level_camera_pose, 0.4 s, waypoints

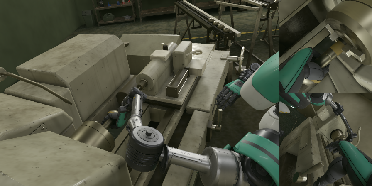R 343 665 800, -50 86 -12, -61 -45 -65, 96, tips 15 -12 123, 21 106 124, 4 106 125, -13 107 122, -28 104 103. L -253 604 721, -93 17 33, -8 -96 28, 0, tips 20 -54 118, 21 -63 127, 5 -36 99, -12 -94 122, -29 -92 108. Camera 778, -8 55 83, 99 14 0
R586666450450586488439455435096t500500500i500500500m500500500r500500500l500500500 L437651430407517533492404528000t500500500i500500500m500500500r500500500l500500500

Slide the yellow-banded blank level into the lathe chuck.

Ri500499500m500499500 L436650428407519533491405529000t501475483i500515496m500505494l502503501
